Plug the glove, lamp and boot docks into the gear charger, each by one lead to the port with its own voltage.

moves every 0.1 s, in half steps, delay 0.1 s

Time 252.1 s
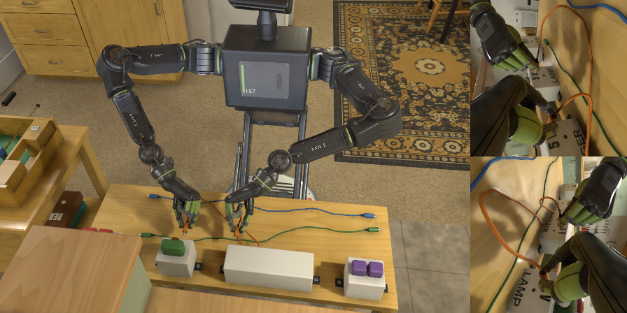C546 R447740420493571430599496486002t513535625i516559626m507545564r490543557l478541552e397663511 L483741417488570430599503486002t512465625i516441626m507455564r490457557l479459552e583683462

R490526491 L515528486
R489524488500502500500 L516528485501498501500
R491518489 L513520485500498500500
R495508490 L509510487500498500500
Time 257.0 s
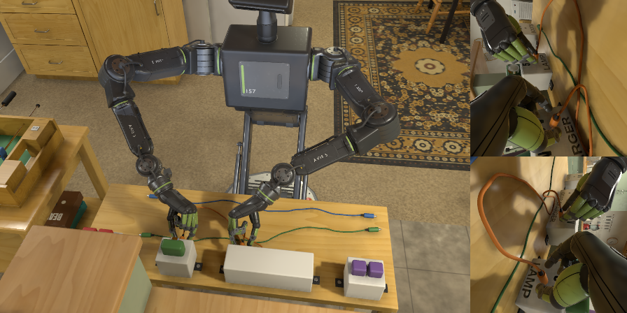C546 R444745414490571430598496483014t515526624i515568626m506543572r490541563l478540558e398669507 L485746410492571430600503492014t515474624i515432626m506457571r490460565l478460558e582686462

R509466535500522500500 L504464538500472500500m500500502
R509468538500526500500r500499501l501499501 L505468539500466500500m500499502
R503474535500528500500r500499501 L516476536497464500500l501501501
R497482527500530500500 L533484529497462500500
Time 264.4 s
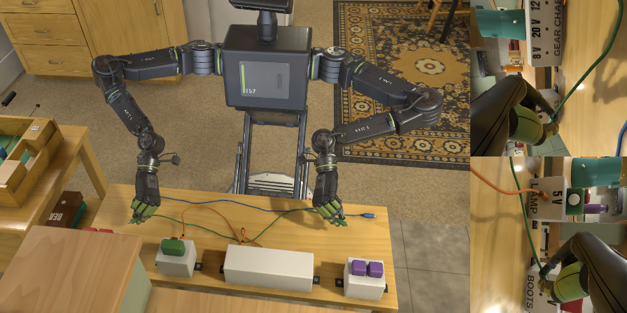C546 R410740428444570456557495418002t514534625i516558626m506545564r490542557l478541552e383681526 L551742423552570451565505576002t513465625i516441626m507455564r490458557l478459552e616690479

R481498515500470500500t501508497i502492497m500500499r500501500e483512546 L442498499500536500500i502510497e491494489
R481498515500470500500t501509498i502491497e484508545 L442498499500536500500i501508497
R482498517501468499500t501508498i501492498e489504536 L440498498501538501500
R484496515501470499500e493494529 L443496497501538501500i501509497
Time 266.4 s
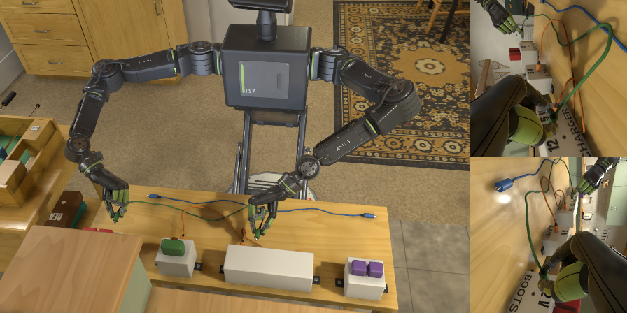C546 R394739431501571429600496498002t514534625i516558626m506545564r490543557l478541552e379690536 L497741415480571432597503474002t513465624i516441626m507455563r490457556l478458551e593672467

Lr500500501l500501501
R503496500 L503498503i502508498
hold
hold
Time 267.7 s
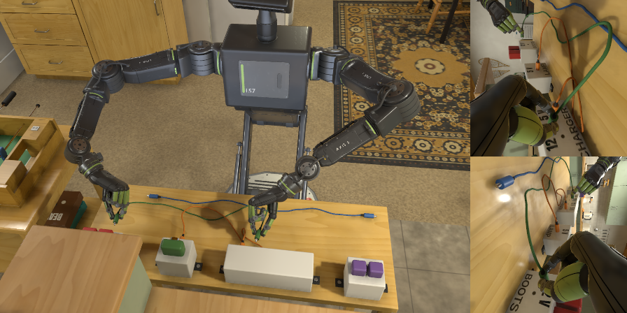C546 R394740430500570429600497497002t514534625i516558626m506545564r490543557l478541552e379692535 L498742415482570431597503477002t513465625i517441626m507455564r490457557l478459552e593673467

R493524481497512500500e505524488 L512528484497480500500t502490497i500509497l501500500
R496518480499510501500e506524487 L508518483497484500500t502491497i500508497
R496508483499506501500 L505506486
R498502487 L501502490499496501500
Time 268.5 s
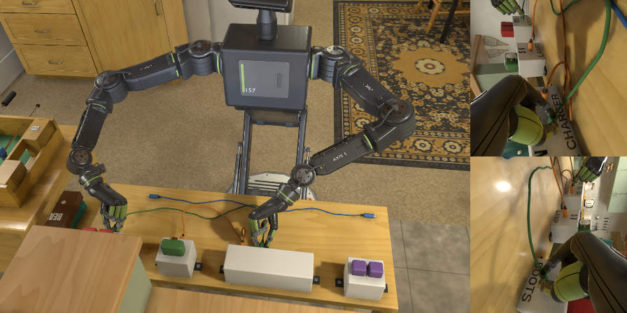C546 R392747423494570429599496488002t514534625i516558626m506545564r490543557l478541552e381698530 L499748409492569428600503493002t513465624i516441626m507455564r490457557l478459552e594688465

Rt501512496i501490497m500500499r500500499e503510494 Lt502489497i502511497r500500499
Rt501514495i502488496l500501499 Lt501487496i502512496m500500499l500499499
Rt500515495i502486495 Lt501485495i501514495
Rt501516494i503484494m500500499 Lt502484495i502515495
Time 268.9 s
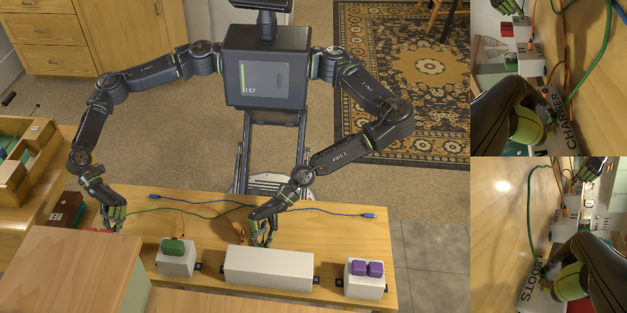C546 R392747422494570429599496488002t514535624i516558626m506545564r490543557l478541552e381699529 L499748408492569428600503493001t514465624i516441626m507455564r490457557l478459552e593687465

Lt502482494i503517494
Rt501519492i503481492 L504498496t503479493i504519493
R503498494t502527488i503473487 L504498493t503472488i504527487
R502498491t502528488 L502498491t503471487i503528486
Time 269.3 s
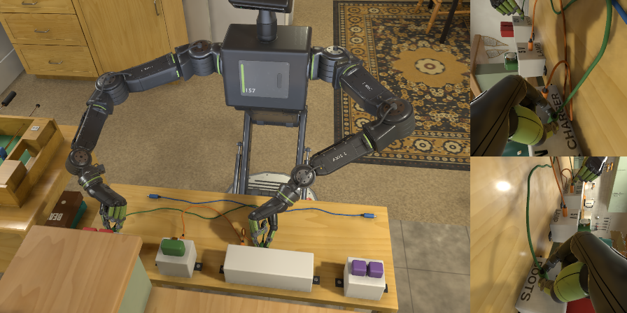C546 R391747422494570429599496488001t515536624i518558626m506545563r490543556l478542551e381699529 L499748408492569428600503493001t514464624i518442626m507455563r490457556l478458551e593687465

R502498486i503473487 L502498489t504472487
R500498482t503528488 L503498481
R500498479 L503498479
R499498477 L504500477
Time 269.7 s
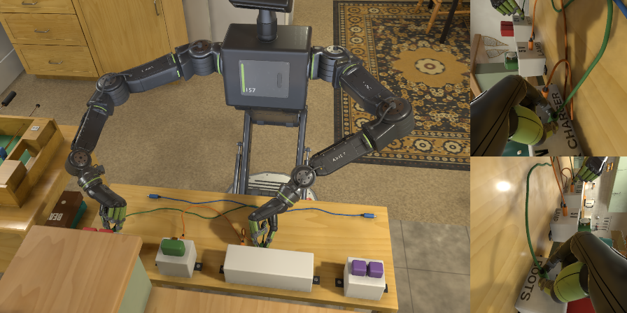C546 R391747421494570429599496488000t514536624i517558626m506545563r490543556l478542551e382699528 L499748407492570429600503492000t514464624i517442626m507455563r490457556l478458551e592687465

R497498479
hold
hold
hold
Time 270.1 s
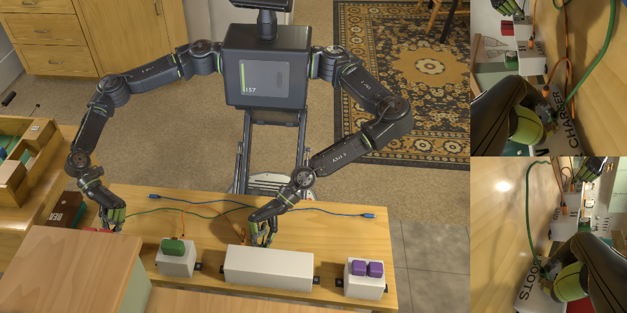C546 R391747420494570429599496488000t515536624i516558626m506545563r490543556l478542551e383700526 L499748406492570429600503492000t514464624i517442626m507455563r490457556l478458551e592686464

R500498492 L505500491
R501498499 L504498498
R503498503 L503498503
R503498505 L502498507
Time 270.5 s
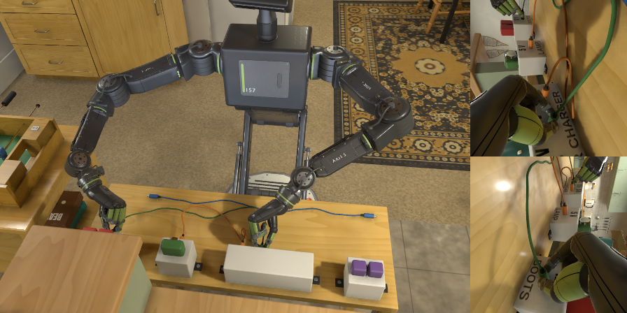C546 R391747420494570429599496488000t515536624i516558626m506545563r490543556l478542551e382700527 L499748406492569428600503492000t514464624i517442626m507455563r490457556l478458551e592686465

L502498507
Lt505479492i503521491r500500499
Lt504486496i501513495m500499499l500500499
Lt504484495i501516494
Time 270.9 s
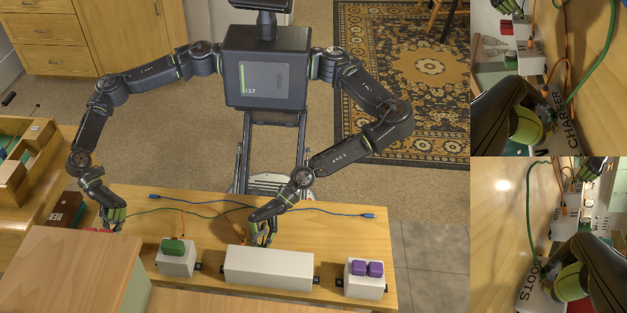C546 R392747421494570429599496488001t514536624i516558626m506545563r490543556l478542551e382699528 L499748407493569428600503493000t513464624i517442626m507455563r490457556l478458551e593687465

Rt501519493i503481493 Lt503486495i501514495
Rt500507498i501493498 Lt501495499i501505499m500501501l500500501
Rt500499500i500501500 Lt500501500i501499500m500501501
Rt501497500i500503500 Lt500503500i501497500
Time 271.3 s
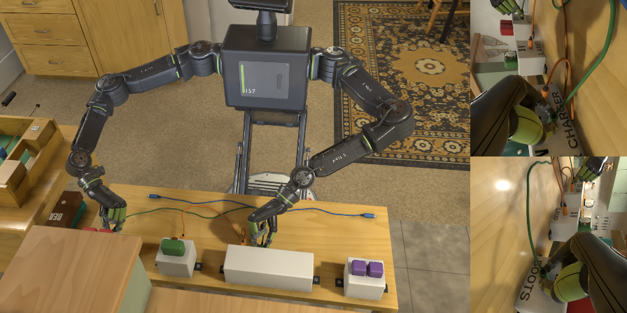C546 R392747421494570429599496488002t513535624i516559626m506545563r490543556l478542551e381699529 L499748407493569428600503493002t512465624i517441626m507455563r490457556l477458551e593687465

R503496503t501495500i500505500 Lt501505499i501496499
Rt501491500i499509499m500498503r500499502l501498502 Lt502509499i500491499m500499503r500503503l500500502
Ri499507499m500497505r500498506l500499503 Lt502507500i498494500m500502507r500502506l501502505
Rt501496500m500499505r500499505l501498506 Li498496500m500502508r500501504l502503504
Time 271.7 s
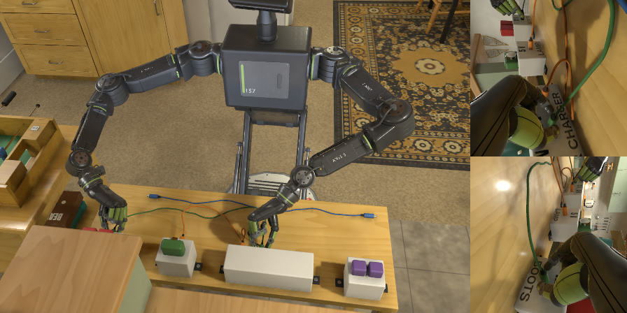C546 R392747421494570429599496488011t514528624i515565625m507544564r490542557l478541552e381699529 L499748407493569428600503493012t514471624i517434625m507455564r490459557l477458552e593687465

Ri500501500m500500507r500499503l500499503 Lm499501507r500500507l501502505
Rm500501506r500500502 Lm499500505l500500502
R503496503500502500500r500500502l500500502 Lm500500502l500500502
R505490507500504500500i500499500r500500502 L502492507500498500500m500500502r500500502l501500502
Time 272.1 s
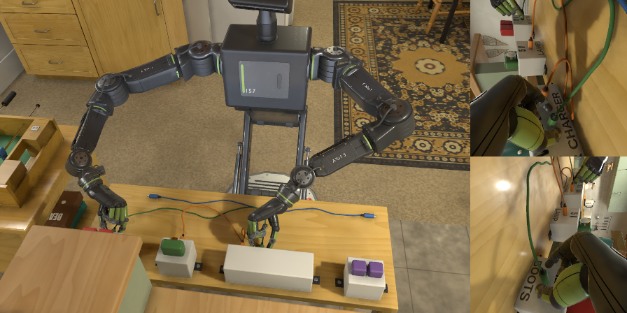C546 R392747421494570429599496488015t515526624i515568625m507543572r490541562l478540556e382699529 L499748407493569428600503493015t514474624i516432625m506457573r490460565l478460557e593687465

R504482514500506500500m500500502r500500502 L502484513500494500500
R507472525500514500500r500500502l500500502 L503474524500488500500m500499501
R508466534500524500500r500500502 L505468534500480500500
R511464542500530500500 L505464539499472501500
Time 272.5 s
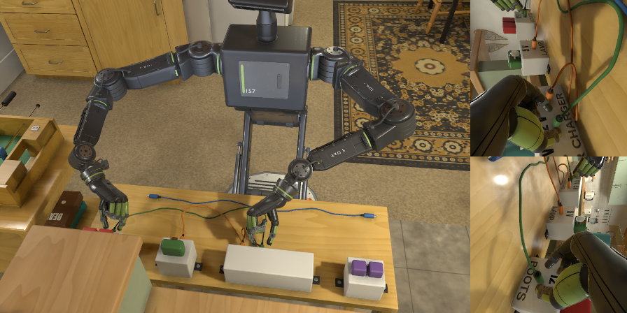C546 R392743424488570430598496479014t515526624i515568625m507543574r490541565l478540559e380697534 L499744410497570428600503499015t514474624i515432625m506457574r490460566l479461559e594687465

R512468543500534500500l501499501 L508468542499468501500
R515476537500536500500 L518478537500468500500
R520486531499534499500 L530486530500470500500
R523494526500530497500 L542492525499470501500
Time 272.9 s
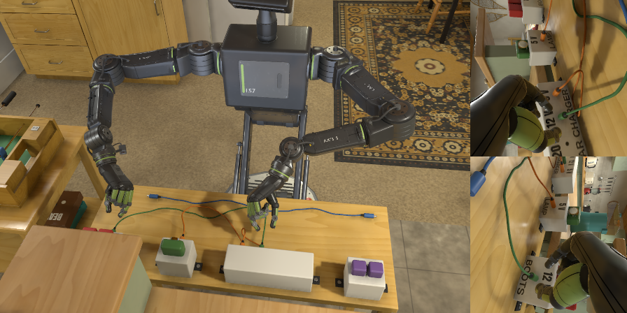C546 R394737433470570435589496455014t515526624i515568625m507543574r490541566l479539560e377692546 L502738418513569429598504522015t514474624i515432625m506456574r490460566l479461559e595689465

R524498524501530499500e501488514 L551498521499472501500
R524502521500530500500e499492507 L556502518500472500500
R525504523500532500500 L565506518500470500500
R525506526500536500500 L572508522500468500500
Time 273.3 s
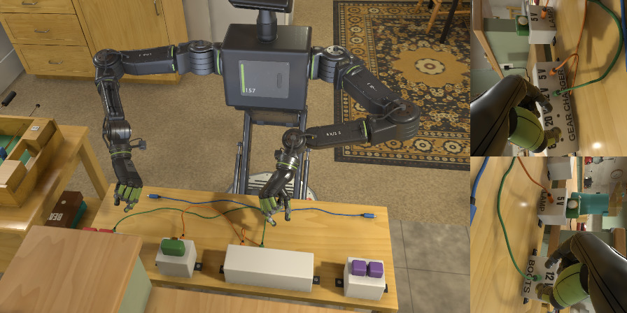C546 R398738438457570443578496437014t515526624i515568625m507543574r490541566l479539560e376690550 L514738422527569433591505542015t514474624i515432625m506456574r490460566l479461559e598690467

R525502526500538500500 L575506521500466500500
R528502525500540500500e501502490 L578506521500464500500e525502514
R528504525500540500500 L580508521500464500500e525500514
R528504523499540501500 L580508521500464500500
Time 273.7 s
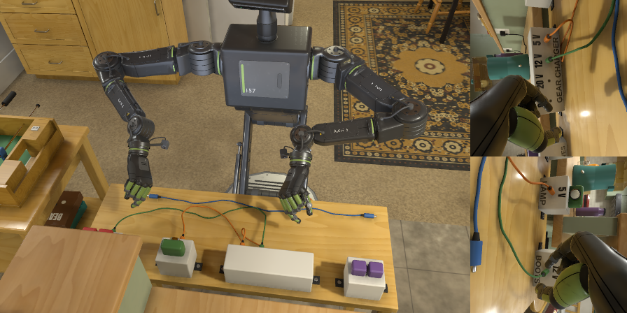C546 R403739444443570457557495418014t515526624i515568625m507543574r490541566l479539560e376691548 L531740427543569442577506564015t514474624i515432625m506456574r490460566l479461559e604692470

R528504525499540501500 L580508521500464500500
R528502525499540499500 L579506520500464500500
R527506527500540500500 L578508521500464500500
R525506526501540501500 L579506520500464500500e528504523
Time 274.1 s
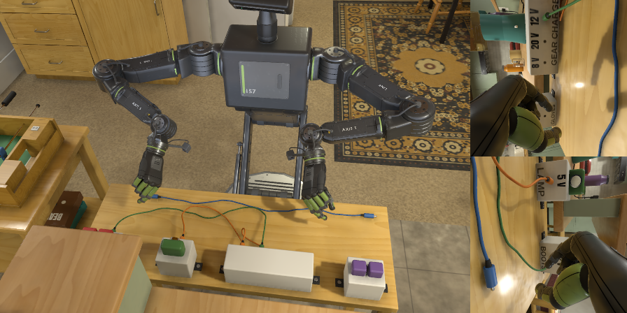C546 R409741449434570474530494405014t515526624i515568625m507543574r490541566l479539560e378693539 L549742431556570455557506582015t514474624i515432625m506456574r490460566l479461559e611694475

R525506526501540501500 L580506521500464500500e527502524
R525504526500538500500 L580506521500464500500e524500524
R525506526500538500500 L576508520501464501500
R522504523501536501500 L572504519500466500500
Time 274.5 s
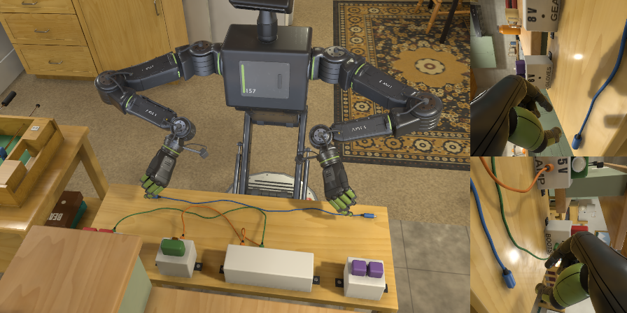C546 R414742455429571494502493400014t515526624i515568625m507543574r490541566l479539560e383694525 L566744435565570472534506594015t514474624i515432625m506456574r490460566l479461559e617695480

R517504518501530501500 L559504515500474500500
R511502512501520501500 L539502511500482500500
R506500508500510500500 L519500506
hold
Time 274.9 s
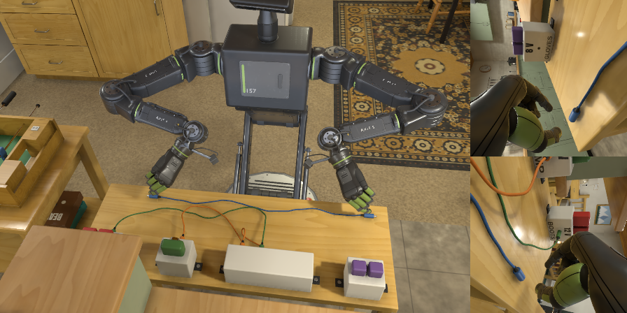C546 R418743459429570507483494402014t515526624i515568625m507543574r490541566l479539560e388697515 L578745438569571484517506598015t514474624i515432625m506456574r490460566l479461559e622695485

hold
hold
hold
R499500501
R497500503 L499498501
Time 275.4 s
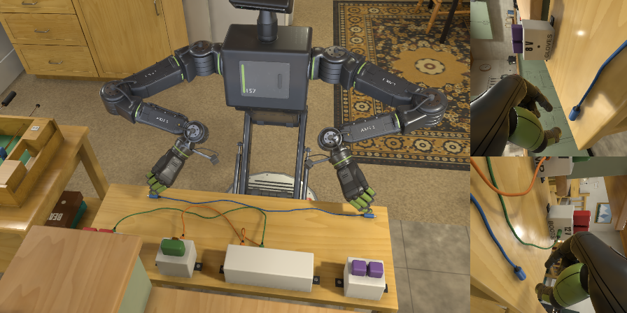C546 R418743459430571508483494402014t515526624i515568625m507543574r490541566l479539560e389697514 L578745438569571484517506598015t514474624i515432625m506456574r490460566l479461559e622695485

hold
hold
hold
R499506501t500501500 L500506500500498500500t501499500i500501500
R497516503t501508498i501493498m500500499r500500499l500501499 L500516500t501492498i500508498m500500499r500500499l500500499
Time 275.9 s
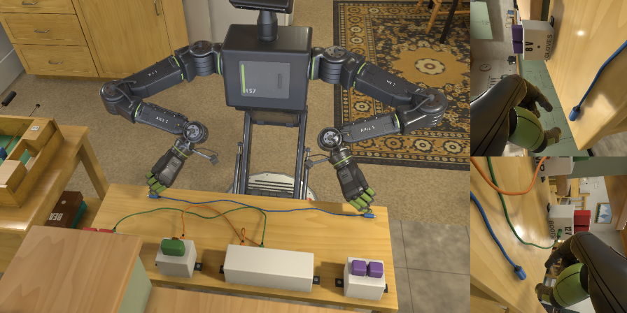C546 R417744459430571508483494402014t515526624i515568625m507543574r490541566l479539560e388697515 L578745438569571484517506598015t514474624i515432625m506456574r490460566l479461559e622695485

R495530503501498499500t500503500i500497500m500501500r500499500 L500526497500498500500t501497500i500504500m499500500r500501500l500500501
R495538503t501508498i501492498m500500499r500500499e500510503 L501534496500498500500t501492498i501508498m500500499r500500499l500500499
R496538502500498500500t501515495i502485495m500500497r500500497l500500498 L500534497500498500500t500501501i500499501m500500501r500500501l500500501
R499532501t500502500i500498500m499500500r500500501l500499500 L500528500t501493498i501507498m500500499r500500499l500500499
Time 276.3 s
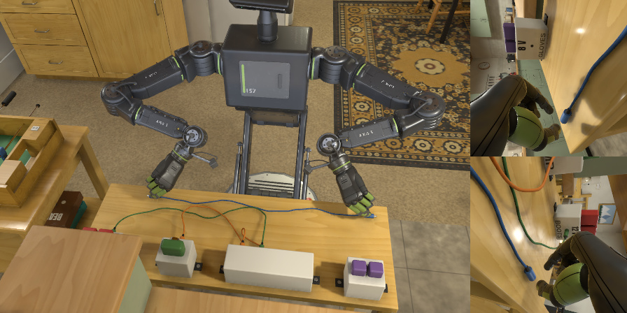C546 R416750459430571508484494402008t516531624i516563625m507543574r490540565l479540559e388699515 L578751437569571485515506599007t515469623i516437625m506456574r490460566l479461559e621698484

R500524503t500507498i501494498m500500499r500500499l500500499 L501520501t499504501i499496501m500500501r500500501l500500501
R502518504t500492503i499508503m500500502r500500502l500500501 L501516501t499503501i499497501
R499516504t501498501i500500501m500500499r500500499l501500499 L499512501t499505502
R497516503t503499501i500499500m500500497r500500497l501501498 L499508501500498500500
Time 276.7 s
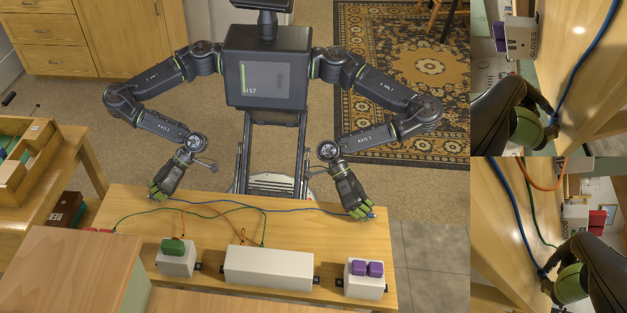C546 R417755459429571507484493401000t514537622i516559623m507543573r490540564l478539558e389701515 L578756436569571485514506599006t514468623i516437625m506456574r490460566l478461559e620700483

Rt503503500i500496499r500500497 Lt503503501
Rt503502500i500498500m500500497r500500497l500500498 Lt504504501
Rt503501500i500499500m500500497r500501498l500500498 Lt504505501
Rt504500500i500500501 Lt505505501
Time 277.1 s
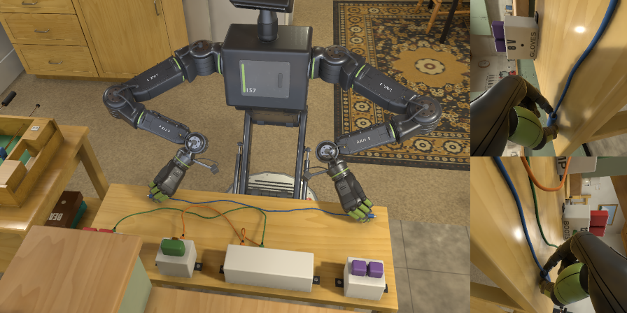C546 R417756459429570506484493401003t513534623i516560624m507544570r490540562l479540556e389702515 L578756436569571486514507599007t512468624i515436625m506456574r490460566l478461560e619701483

Rt504501500i500499500m499500500r500501500l500501500 Lt504499501i501505500
Rt505506499i501494499 Lt503498501
Rt505512497i502489496m500500499r500501499l500500499 Lt503497501i501505500
Rt505513496i502488495m501500497r500500497l500501498 Lt503495500i501507499
Rt505513496i502487495 Lt503494500i501508499
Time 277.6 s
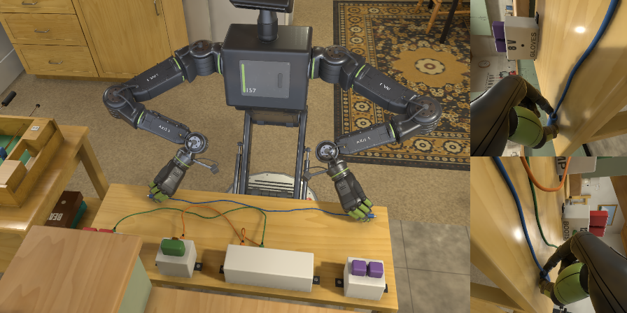C546 R417756459429570506484493401002t513535623i516559625m506544569r490541561l478541555e389702515 L577756436569571485514507599006t512468624i515437626m506456574r490460566l478461560e619701483

Rm500500497r500501497l500501498 Lt503493500i501508499
Rl500501498 Lt502496500i501509499
Lt503495498i501508497r500500499
Rm500501498r499501499 Lt503489496i502514495m500500497r500500497l501500498
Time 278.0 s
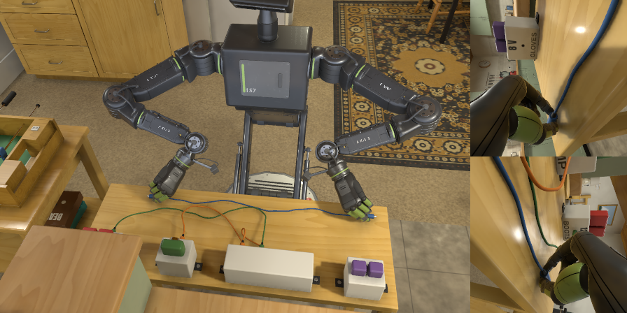C546 R417756459429570506484493401001t513535623i516559624m507544565r490542557l478542552e389702515 L577756436569571485514507599002t512465625i515439627m506456574r490460566l478461560e619701483

Lt504484494i503519492
Lm500500497r500500497l501500497
R496502504503496500500 L502500504503504500500i503520493m500500497r500500497l501500497
R499492504503492500500 L502492504503508500500m500500497r500500497e509486508
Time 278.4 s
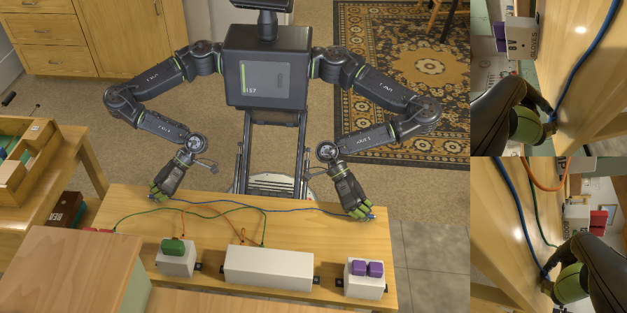C546 R417756459429570506484493401001t513535623i516559624m507545563r490543557l478542552e389702515 L577756436569571485514507599000t513463624i515440626m506456572r490460564l479461558e619701483

R507476501501484499500 L500478503501514499500m500500497r500500497l500500498
R522460496500476500500t504510497i502490497r500500499l500500499 L499464501500520500500t502486496i503516495m500500497r500500497l500500498
R546454488500470500500t502506499i501495499 L497458497500524500500t502491498i502510497m500500497l500500498
R568456478500468500500t501504499i501496499e514476472 L497460492500528500500i501508497m500500497r500499498l500499498
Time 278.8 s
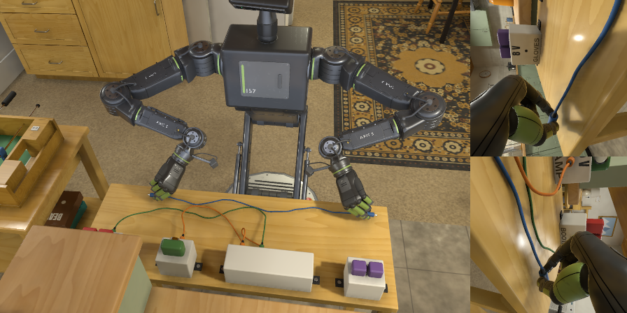C546 R419751458429570499496495400001t517535623i516559624m507545563r490543556l478542551e387699517 L577753436568570479524506597001t514464624i516442626m506456568r490460560l479460555e623697486

R583460470500466500500t500504499m500500501r500500501l501499501e527478457 L494464486500530500500t501491497i501508497m500500497l500499498
R587464468500466500500e533480454 L495466482500532500500t501490497i501509497
R590472468501466499500t499505499i500495499 L493470481500532500500t501491497i501508497m500499498r500499499l500499499
R590480468500468500500 L493476483500532500500t501490497i501509497
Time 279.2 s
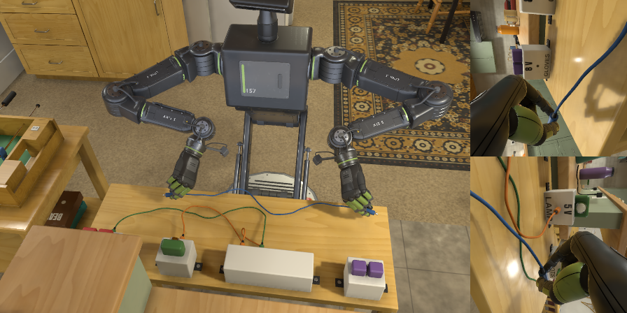C546 R435743451431570482521495402002t518535624i516559625m507545563r490543557l478541552e392695509 L576745432562570465545506589002t513465625i516441626m507456565r490459558l479459552e629694493

R592488467499468499500 L492484482500532500500t502489496i502511496r499499499l500499499
R592494467500468497500i501494498m500500501e543496458 L492490482500532500500t502487496i502513496m500500499r499499499
R593498465501466499500t500507498i501493498e547496459 L492494479500532500500t502486495i503514495
R593498465500466500500t500508497i501491497m499500500e547500462 L492496479500530500500t502484495i503515495r500499499
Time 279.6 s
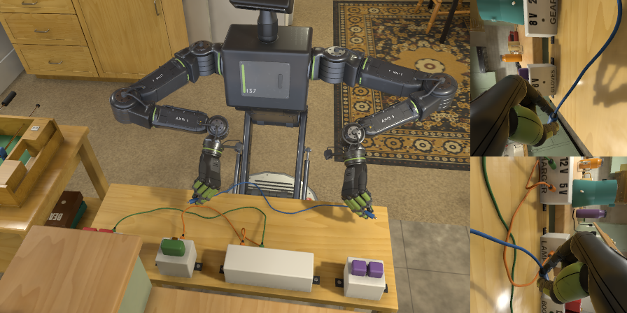C546 R456740443438571466543495410002t516535624i516559625m507545564r490543557l478541552e401694499 L574742428552570451565505576002t514465624i516441626m507455564r490458557l478458551e633692500

R592496467499468499500t501510497i502490497m500500499r500500499e548500465 L492498479500530500500t502482494i503517494r500499499
R592496467499468499500t501511496i502488496l500500499e545498468 L490498481501532501500t502483494
R592498467499468499500t501513496i502487495e549498469 L490496481501532501500
R590496465499468499500t501514495i502486494 L492494479500532500500
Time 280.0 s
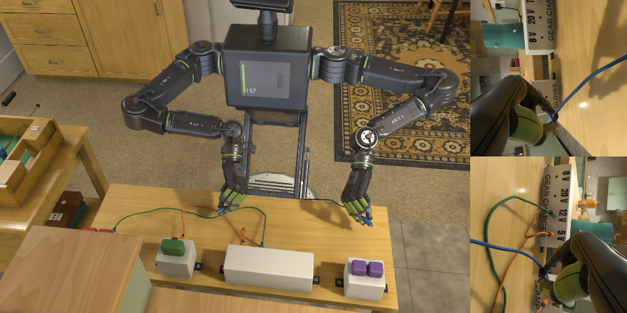C546 R476740434447570453564496423002t516535624i516559625m507544563r490543556l478541552e412693490 L571742422540570441580504559001t513464624i517441626m507455563r490457556l478458551e635692505

R590496465501466499500m500501499 L492496479500532500500
R590496465501466499500t501515495 L492498479500532500500
R590496465499468499500i502487495e553498477 L490496478500532500500
R590496465499468499500e554496479 L489496479500532500500
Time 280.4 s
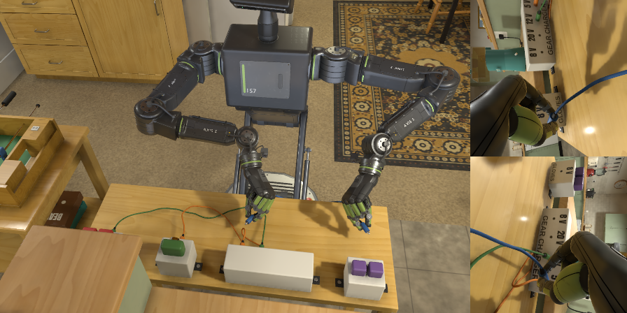C546 R497740425460571442580497441002t516535624i516558624m507545563r490543556l478541551e422693485 L569741417525570434592504539001t513464624i517441626m507455563r490457556l478458551e636691506

R586496464500468497500e556494480 L489496479500532500500
R582498466500468497500 L492498479500532500500
R570496466499472499500 L492494479500530500500t504486496i501515495
R558496469500474500500 L492494479500528500500t503491498i500510497
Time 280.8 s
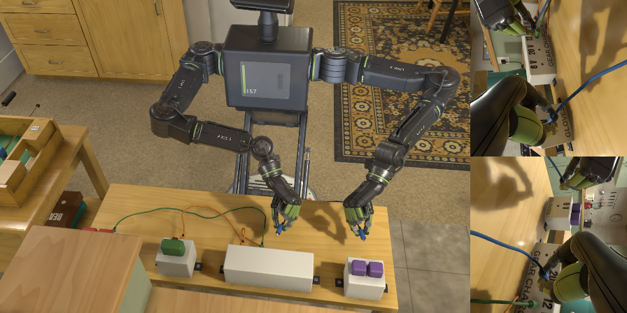C546 R517740416475571434592497461002t516535624i516558624m507545562r490543556l478541551e434692480 L567741412509571430599504516001t513464624i517441626m507455563r490457556l478458551e635689504

R545498471501474499500 L490496478501528499500t503492498i500509497
R538498472500474497500 L490498475499530499500i501508497m500500501
R530496476499480499500 L490496478500526500500r500500501
R520496483499486499500 L492496485500518500500t502490497i502509497
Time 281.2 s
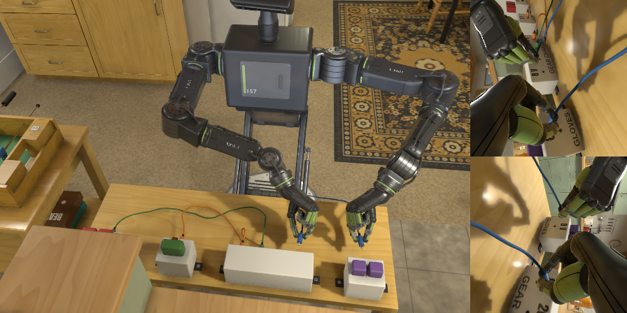C546 R529740409488571431598497479002t516535624i516558624m507545562r490543556l478541551e443691478 L565741406495571429600503496002t514465625i516441626m507455563r490457556l478458551e632690499

R509496492500492500500t500512496i502489496l500501500 L494496495500510500500t501491497l501500501
Rt499507498i501493498 L496496502
Rt499506499i501495499m500499501l501500500
Rr500500501l501499501
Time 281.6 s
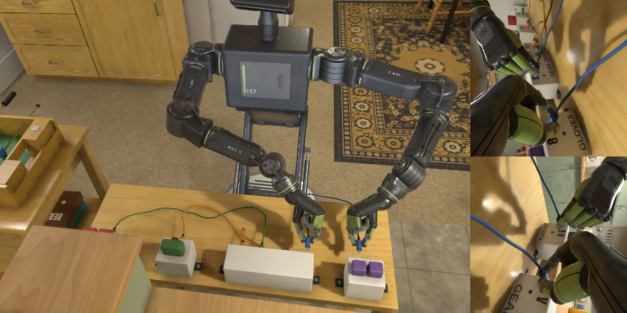C546 R532739406492571430599497486002t516535624i516558624m507545562r490543556l478542551e446690478 L564741404488571431599504487002t514465624i516441626m507455564r490457557l479458552e630691496

hold
Rm500500501
hold
R497498503
L497496503
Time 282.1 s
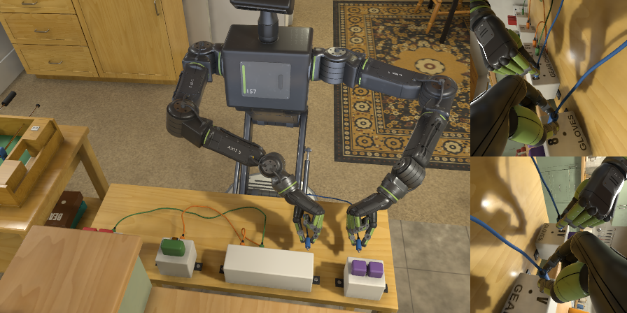C546 R532739406492571430599497486002t515535624i516559625m507545564r490543557l478541552e446690478 L564741404488571431599504487002t514465624i516441626m507455564r490457557l479458552e630691496

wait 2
R497498503 L497498503
R495502503 L500504500
R492510503500502500500 L503510497497500500500
R486520504500506500500 L507518493
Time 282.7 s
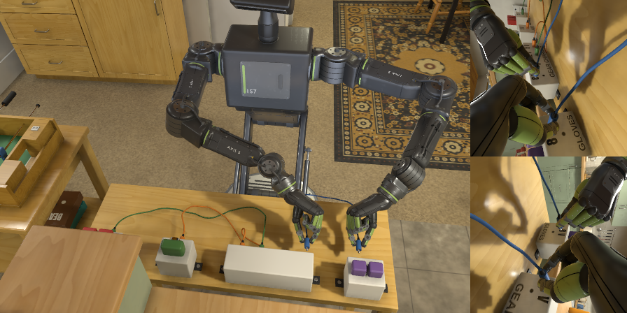C546 R531740407492571430599497486002t515535624i516559625m507545564r490543557l478541552e445690478 L564741403488571430599504487002t514465624i516441626m507455564r490457557l479458552e630691496

R482526502500506500500 L509526490497498500500
R482522500499506499500 L509524487
R486518498 L506518487
R490508493500502500500 L502508489
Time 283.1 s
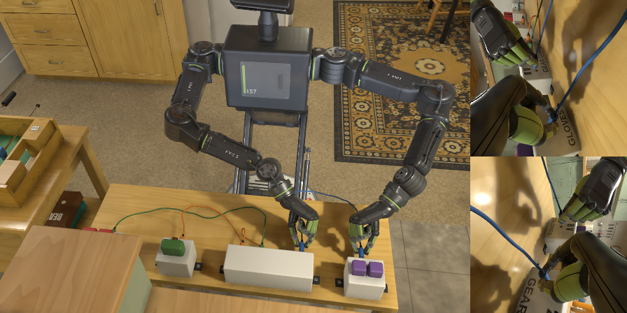C546 R528745406490571430598496482002t515535624i516559625m507545564r490543557l478541552e443694478 L566747400489570429599504488002t514465624i516441626m507455564r490457557l479458552e630694494

R494502492e508490500 L498500490
R497496492e508488500 L497496492
R497496492 L498496490
R497500495t502506498 L498498493
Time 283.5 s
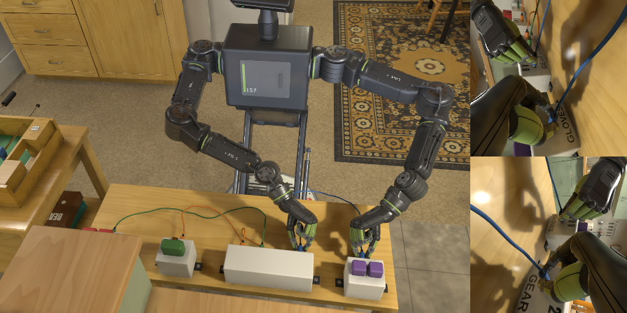C546 R527746404489571431598497481002t515535624i516559625m507545564r490543557l478541552e444694478 L566748398489570429599504488002t514465624i516441626m507455564r490457557l479458552e628694492

R497496495t502507498i501493498 Lt500489497i501510497
Rt502509497i501492497 L498496496t500488496i501512496r500500499l500500499
Rt501510497i501490497m500500499r500500499 Lt500486496i501513496m500500499
Rt500512496i501489496l500501499 Lt501485495i502515495
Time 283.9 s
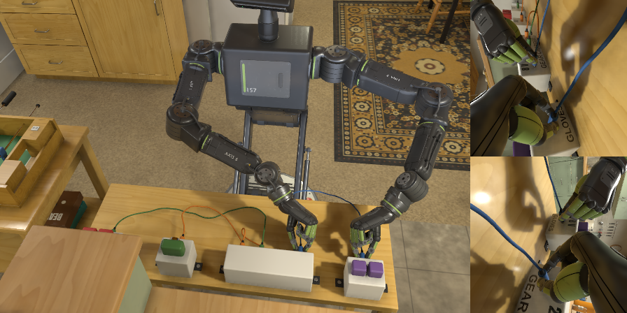C546 R527746404489571431598497481002t516535624i516559625m507545564r490543557l478541552e445694478 L566748397489570429599504488001t514464624i516441626m507455564r490457557l478458552e627695492

Rt501513495i502487495 Lt501484494i503516494
Rt501517493i503483493 L498496496t501480492i503520492
R494498495t503525489i505476489 L498496493t502473488i504528487
R494498492t503526489i505476489 L498496490t503472488i505528487
